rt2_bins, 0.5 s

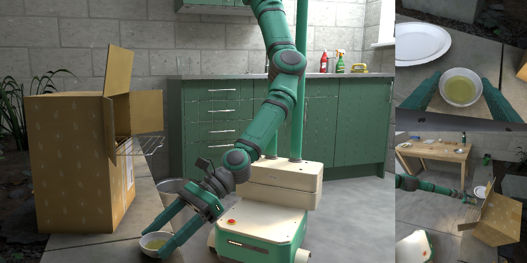R 792 22 528, 74 -42 -53, -50 -87 -1, 84. Camera 1302 432 907, -85 -49 -18, -50 87 -1

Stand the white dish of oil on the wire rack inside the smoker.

0 94 123 176 127 128 113 113
